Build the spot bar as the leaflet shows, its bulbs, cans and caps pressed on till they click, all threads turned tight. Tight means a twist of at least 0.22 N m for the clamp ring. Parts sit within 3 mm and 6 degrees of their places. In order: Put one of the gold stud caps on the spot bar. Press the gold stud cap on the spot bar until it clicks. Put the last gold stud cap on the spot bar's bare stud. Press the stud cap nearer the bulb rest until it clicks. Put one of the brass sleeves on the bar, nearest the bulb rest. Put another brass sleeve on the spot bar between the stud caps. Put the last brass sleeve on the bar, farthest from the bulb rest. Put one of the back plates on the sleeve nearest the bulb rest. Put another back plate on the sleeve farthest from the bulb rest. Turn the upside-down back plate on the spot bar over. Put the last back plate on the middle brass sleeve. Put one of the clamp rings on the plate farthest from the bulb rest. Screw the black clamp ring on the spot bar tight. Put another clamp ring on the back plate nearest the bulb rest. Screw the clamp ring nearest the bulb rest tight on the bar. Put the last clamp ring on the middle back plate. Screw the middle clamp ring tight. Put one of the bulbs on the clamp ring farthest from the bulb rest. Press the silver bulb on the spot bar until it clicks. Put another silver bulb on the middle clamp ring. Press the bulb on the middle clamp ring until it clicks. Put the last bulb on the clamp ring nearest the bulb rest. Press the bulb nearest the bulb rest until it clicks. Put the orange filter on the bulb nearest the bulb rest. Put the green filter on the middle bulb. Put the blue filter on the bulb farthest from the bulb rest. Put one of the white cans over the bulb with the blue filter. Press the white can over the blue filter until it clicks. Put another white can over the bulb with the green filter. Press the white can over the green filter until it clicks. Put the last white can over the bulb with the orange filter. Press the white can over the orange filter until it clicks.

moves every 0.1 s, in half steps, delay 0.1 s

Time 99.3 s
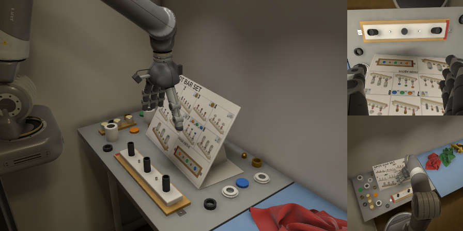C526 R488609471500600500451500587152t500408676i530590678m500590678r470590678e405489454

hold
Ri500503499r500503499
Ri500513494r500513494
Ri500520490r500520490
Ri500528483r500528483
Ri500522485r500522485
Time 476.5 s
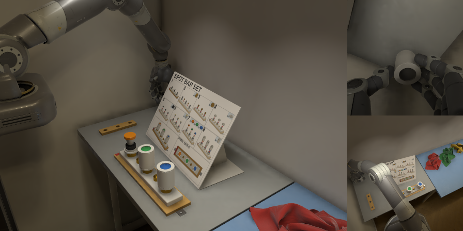C526 R486645591507599512416500554048t500468675i530526677m500539679r470525676e444517512

R483410476500522500500
R472410460498536501500
R464414446498546501500
R458430433498552501500
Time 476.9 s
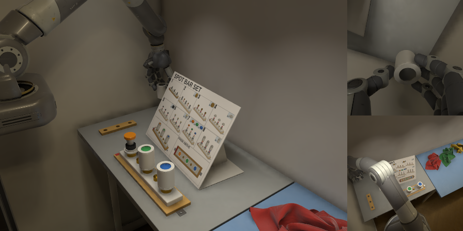C526 R482626585509599511425500567048t500468675i530526677m500539679r470525676e438500506

R455450424498556501500t500511498
R456472419498556501500
R458490414499556502500t500510498e443450477
R461498409499556502500m500487498e448458478
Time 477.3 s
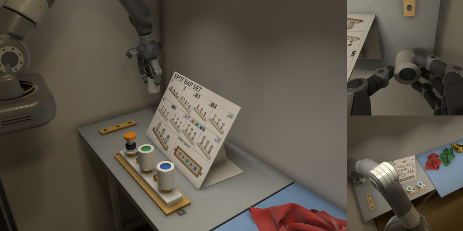C526 R472614569513599506459500591048t500468675i530526677m500539679r470525676e425483499

R464500406498554501500t500508498i500499500r500501500e455460475
R469500401498554501500i500500499m500488498r500502501
R471500394498556501500t500506499i500501500
R474500389498556501500
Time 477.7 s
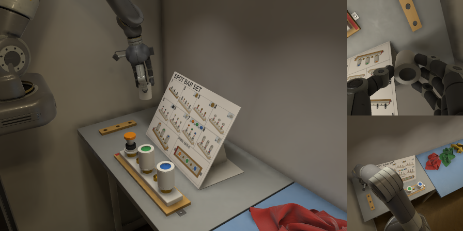C526 R464614548514599501500499600048t500467676i530526677m500539679r470526677e414474493

R477498384498554501500m500485497
R481500378498554501500m500486497
R485500375498554501500m500488498r500501500
R487500370498556501500t500506499i500501501m500489498
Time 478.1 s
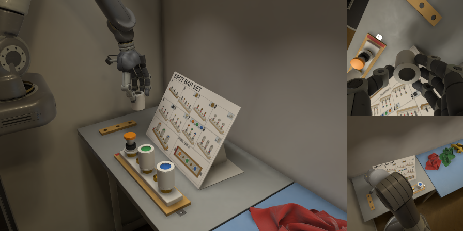C526 R459614522513599495542499591048t500467676i530527677m500538679r470527677e407467484

R490500372498554501500m500490498
R490506386498548501500t500505499i500501500m500489498r500501500
R494512406498542501500
R496516437498530501500m500490498
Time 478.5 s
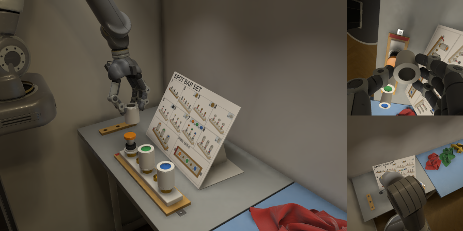C526 R456614495510599490575499567049t500466676i530528678m500538679r470528677e404462474

R498516463498518501500m500488498
R499510484498508501500t500507498m500487497
Ri500499500r500499500
Rt500508498m500487497
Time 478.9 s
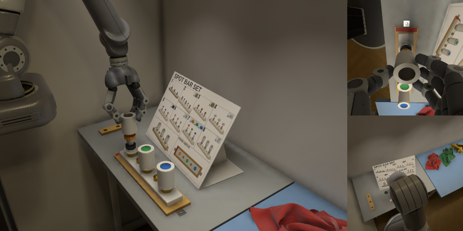C526 R455618485507599488585500553048t500466676i530528677m500538679r470528677e406463474

Rt500509498r500498500
R500500500i500499500
R499504498502500499500
R499508496503500497500t500508498m500489498
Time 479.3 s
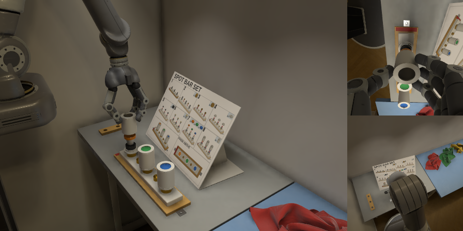C526 R455618485507599488584500554048t500466676i530527677m500538679r470527677e406463474

R499508498t500507498r500501500
R498510501i500501500m500490498
R498510501t500506499r500502500
R499508498m500489498r500501500
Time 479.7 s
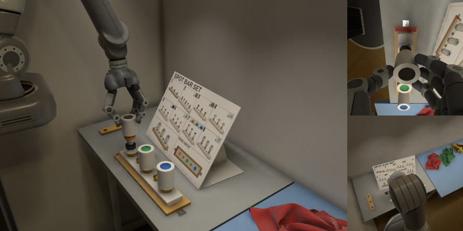C526 R455620485509599489584498554048t500466676i530527677m500538679r470527677e407463475

R499504498t500507498m500487497
R500504500t500509498i500499500r500499499
R501504502m500487497
R500504500
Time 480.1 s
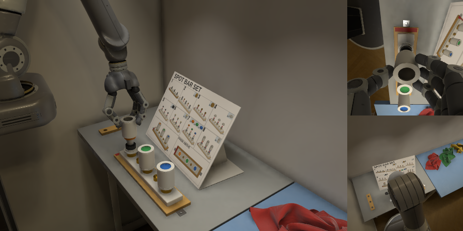C526 R455621484509599489584498554048t500466676i530528677m500537679r470528677e408464476

R500504500m500486497
R500508500
R500510500
R500510500
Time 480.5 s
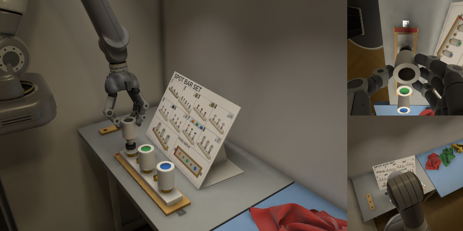C526 R455623485509599489584498554048t500466676i530527677m500537679r470527677e409465477

R499510498
R499510498
R500512500
R500510500
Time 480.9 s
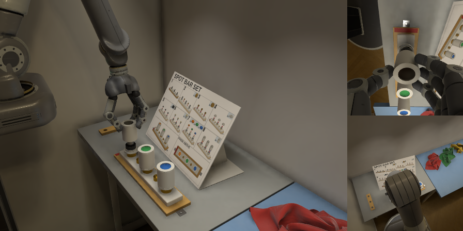C526 R455625484509599489584498554048t500466676i530527677m500537679r470527677e411466479

R500510500
R500510500
R500510500
R500510500
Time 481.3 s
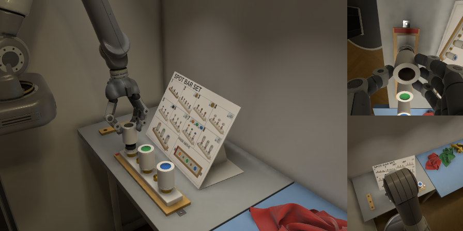C526 R455628484509599489584498554048t500466676i530527677m500537679r470527677e413468481

R500510500
R500510500
R500510500
R500510500
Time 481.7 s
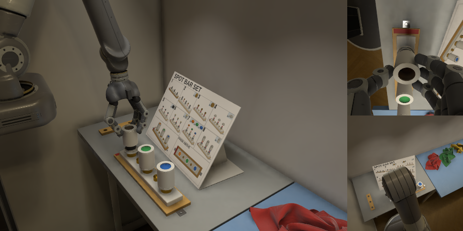C526 R455630484509599489584498554048t500466676i530527677m500537679r470527677e415469483

R500510500
R500510500
R500512500
R500512500
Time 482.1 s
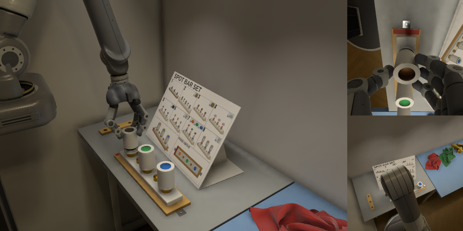C526 R455633484509599489584498554048t500466676i530527677m500537679r470527677e417471484

R500510500
R500510500
R500508500
R500504500
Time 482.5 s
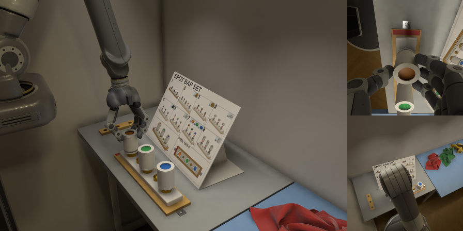C526 R455635484509599489584498554048t500466676i530527677m500537679r470527677e419473486

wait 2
Rt500506499m500491498
Rt500501500m500498500
Rt500499500i500501500m500501500r500501500
Rt500497500i500503500m500502500r500503500
Rt500496500i500504500m500503500r500504500
Rt500494500i500508501m500505500r500508501
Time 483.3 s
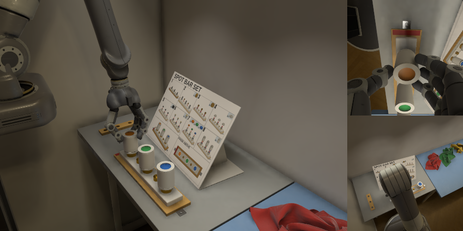C526 R455636484509599489584498554052t500464676i530528677m500539679r470528677e420473486

Rt500493500i500511501m500506500r500510501
Rm500502500r500509501
Ri500506500m500498499
Ri500503500r500504500
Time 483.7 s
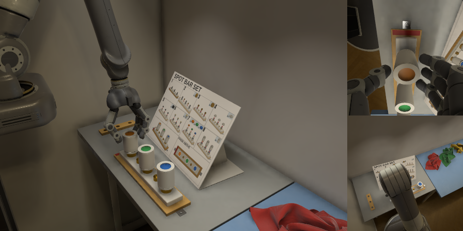C526 R455636485509599489584498554063t500458676i530538678m500544679r470537678e420473486

hold
Rm500499500
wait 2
R500498500
hold
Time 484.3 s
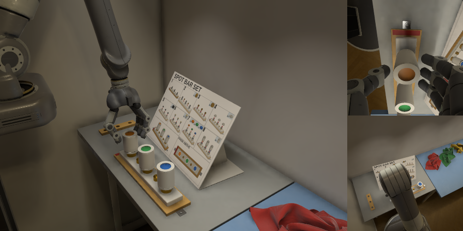C526 R455636485509599489584498554061t500457676i530540678m500541678r470541678e420473486

R500496500
R502488501501500502500
R502480501
R504472501
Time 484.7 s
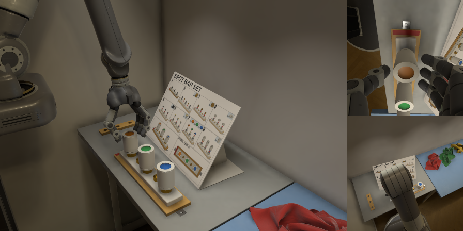C526 R455634485508599490584499554061t500457676i530540678m500541678r470541678e419472485

R503472503498500501500t500507499i500494500m500494500r500495500
R503478503t500513499i500488500m500488500r500489500
R503486503499500502500i500488500m500488500r500489500
Rt500512500i500488500m500488500r500489500
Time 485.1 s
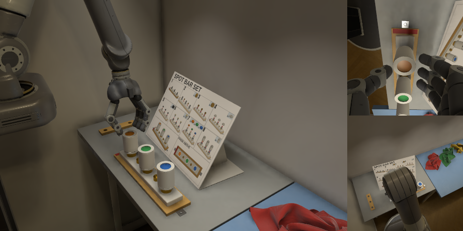C526 R456628485508599489584499554047t500464676i530533678m500534678r470535678e415469482

Rt500505500i500495500m500495500r500495500
Rt500504500i500495500m500495500r500496500
Rt500503500i500498500m500497500r500496500
R499502498t500502500i500499500m500499500r500500501
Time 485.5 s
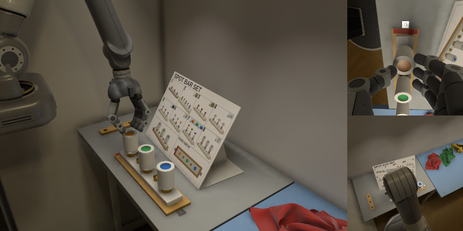C526 R456628485507599489584500554031t500472676i530525678m500526678r470527678e415468481

Rt500501500i500499500m500499500r500500501
R500502500t500501500r500499500
R500504500t500504499i500497499m500497499r500497499
R500508500t500501500i500500501m500500501r500499500
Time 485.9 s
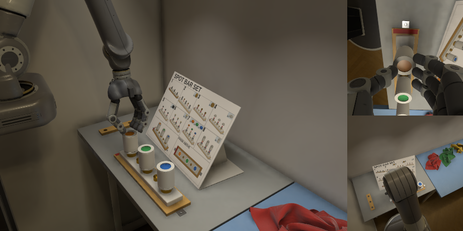C526 R456629485507599489584500554028t500473676i530524678m500524678r470526678e415469481

R500512500t500503500i500499500m500498500r500498500
R500514500t500499500i500501500m500501500
R498514499r500499500
R498518499i500501500m500501501
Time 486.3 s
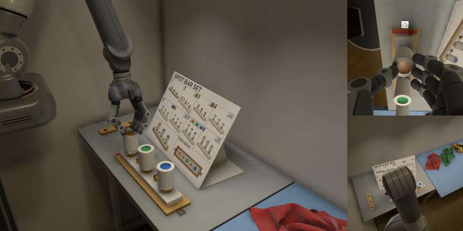C526 R456630486507599489584500554026t500474676i530523678m500523677r470524678e417470482

R497522497m500503502
R497524497t500503500i500499500m500502502r500498500
R496526499t500507499i500497499m500501502r500497499
Rt500509498i500496499m500500502r500496499
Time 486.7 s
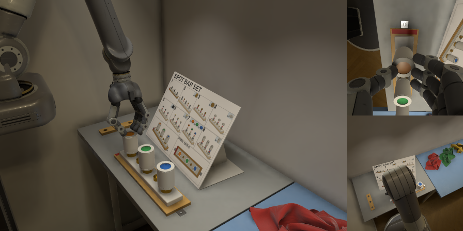C526 R456631485508599490584499554026t500473675i530523678m500523675r470523678e417470483

Rm500499502
hold
hold
R498512501t500507498m500499502
R498498501t500499500i500507501m500505503r500507501
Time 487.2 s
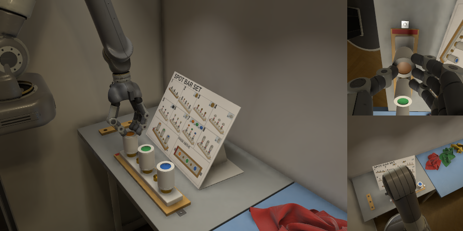C526 R456631485507599489584499554026t500474675i530520677m500524675r470520677e417470483

R498468501t500487501i500517501m500514503r500517501
R500436500t500480501i500522501m500519502r500522501
R499420498
R499424498
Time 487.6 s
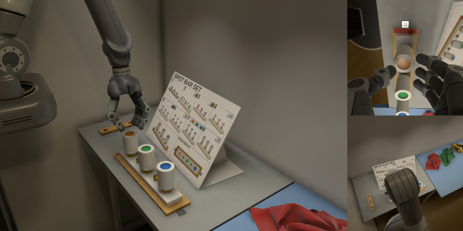C526 R456624485507599489584500554045t500466676i530534678m500535678r470534678e411466478

R501444502i500504500
R501464502
R500484500
hold
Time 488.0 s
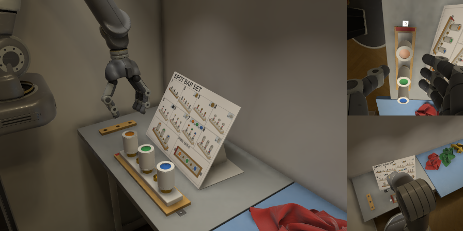C526 R456611485507599489584500554064t500456676i530543678m500542678r470542678e401460468

hold
hold
hold
hold
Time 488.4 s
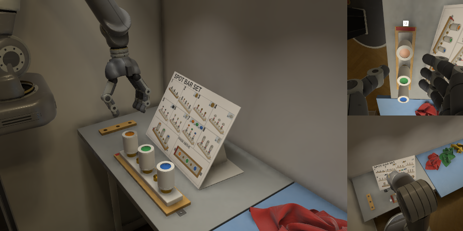C526 R456610485507599489584500554064t500455676i530543678m500542678r470542678e401460468

hold
hold
hold
hold
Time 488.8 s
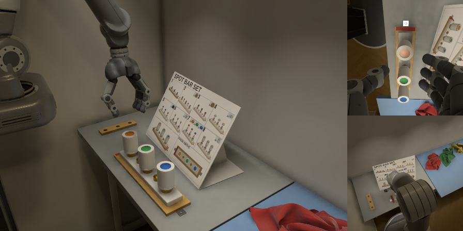C526 R456610485507599489584500554064t500455676i530543678m500542678r470542678e401460468

hold
hold
hold
hold
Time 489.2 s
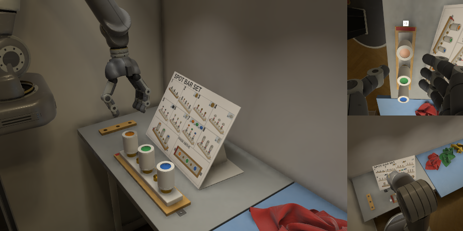C526 R456610485507599489584500554064t500455676i530543678m500542678r470542678e401460468

done
